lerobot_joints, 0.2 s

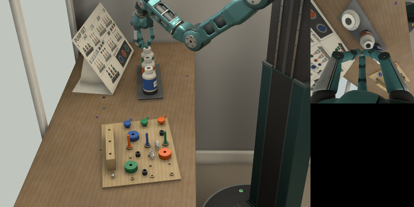R joints 69 41 79 -17 -84 -156, 252 -531 187, 1 0 -100, 11 99 0, 7, tips 0 -13 152, 8 5 151, -11 7 152. Torso joints 778. Base. Camera 1084 1072 1094, -40 -73 -56, -86 51 -5
{"j1.pos": 68.8, "j2.pos": 40.9, "j3.pos": 79.2, "j4.pos": -17.0, "j5.pos": -83.6, "j6.pos": -156.3, "grip.pos": 5, "thumb_x.pos": 0.0, "thumb_y.pos": -13.2, "thumb_z.pos": 151.7, "index_x.pos": 8.5, "index_y.pos": 4.9, "index_z.pos": 151.0, "middle_x.pos": -11.3, "middle_y.pos": 6.5, "middle_z.pos": 152.2, "t1.pos": 778.4, "forward.pos": 0.0, "left.pos": 0.0, "turn_left.pos": 0.0}

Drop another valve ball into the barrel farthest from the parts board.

{"j1.pos": 73.5, "j2.pos": 46.2, "j3.pos": 67.9, "j4.pos": -15.7, "j5.pos": -77.3, "j6.pos": -157.3, "grip.pos": 0, "thumb_x.pos": 0.0, "thumb_y.pos": -1.2, "thumb_z.pos": 145.3, "index_x.pos": -3.6, "index_y.pos": -3.1, "index_z.pos": 143.0, "middle_x.pos": 6.0, "middle_y.pos": -2.9, "middle_z.pos": 141.7, "t1.pos": 778.4, "forward.pos": 0.1, "left.pos": 0.0, "turn_left.pos": 0.0}
